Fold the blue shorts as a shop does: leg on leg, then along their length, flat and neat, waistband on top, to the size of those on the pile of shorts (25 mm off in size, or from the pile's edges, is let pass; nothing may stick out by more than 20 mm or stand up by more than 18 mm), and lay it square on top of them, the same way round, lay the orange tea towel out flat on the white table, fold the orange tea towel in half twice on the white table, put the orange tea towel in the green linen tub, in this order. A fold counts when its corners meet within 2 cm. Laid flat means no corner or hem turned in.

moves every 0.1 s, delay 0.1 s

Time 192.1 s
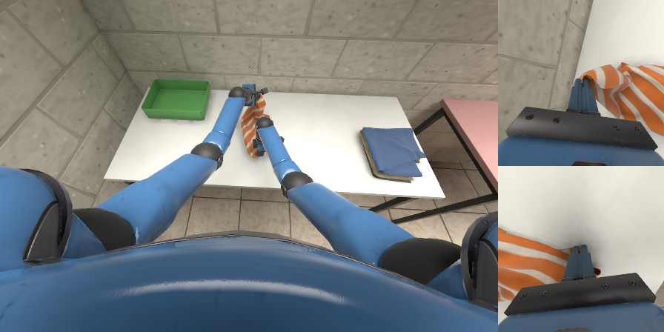C562 R514701377499600501510501401003e536627301 L509655441537557574504578438002e465616321 E505562

R500483500e499481501 L500482500e500481500
R500476500e500480500 L500476499e500479500
R500473499e500480499 L500472499e500479500
R500475499e500480499 L500475499e500479500
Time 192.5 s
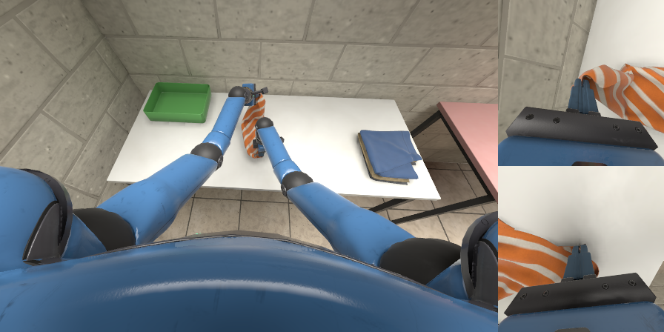C562 R514701377499600500510500401003e536627301 L509654441537557574504578438002e465616321 E505562

R500478500e500479500 L500479500e500479500
R500480500e499479500 L500481500e500480500
R500481500e499479500 L500481500e500480500
R500480500e500479500 L500479500e500479500
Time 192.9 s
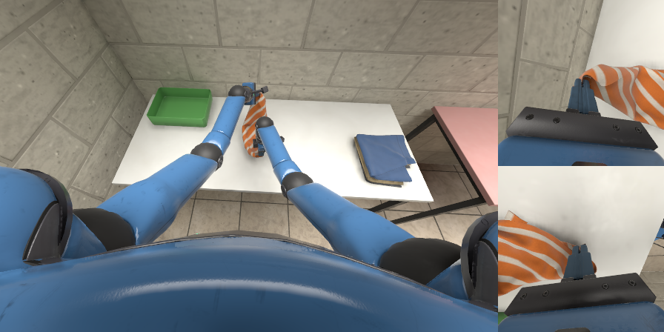C562 R514700377499600500510500401003e536627301 L509654441537557574504578438002e465616321 E505562

R500479500e500479500 L500479499e500479500
R500479499e500479500 L500479499e500479500
R500479499e500479500 L500479499e500479500
R500482499e499478501 L500482500e500479500
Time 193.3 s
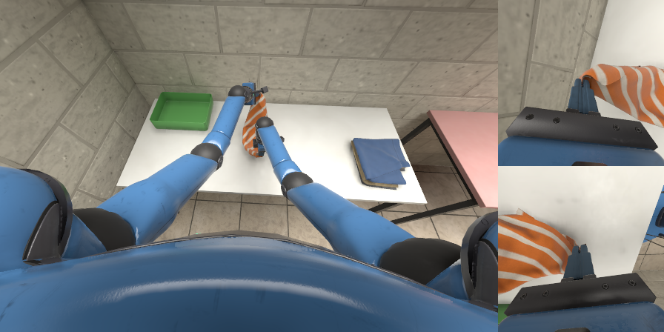C562 R514701377499600500510500401003e536627301 L509654441537557574504578438002e465616321 E505562

R500488500e499481502 L500488500e500482501
hold
hold
hold
